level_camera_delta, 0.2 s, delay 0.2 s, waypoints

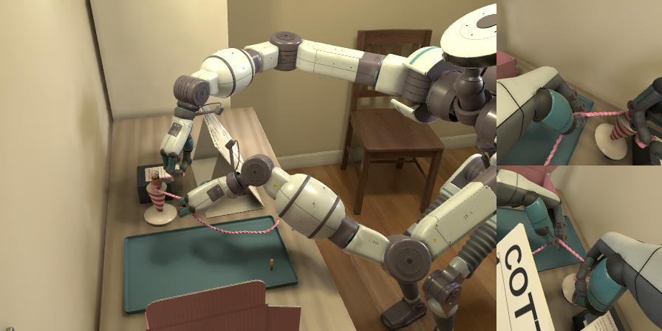R -210 822 1145, 1 100 2, -53 3 -85, 0, tips 24 47 134, 28 66 136, 9 55 81. L -187 852 1027, -57 68 45, 62 0 79, 0, tips 21 -51 153, 33 -62 154, 9 -62 155. Base. Camera 1759, 0 57 82, 100 0 0

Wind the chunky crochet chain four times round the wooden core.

R461501416500500499500t501505497i501495498m500499501 L500501499500501500500t501492497i499504498m500503499 B500500500
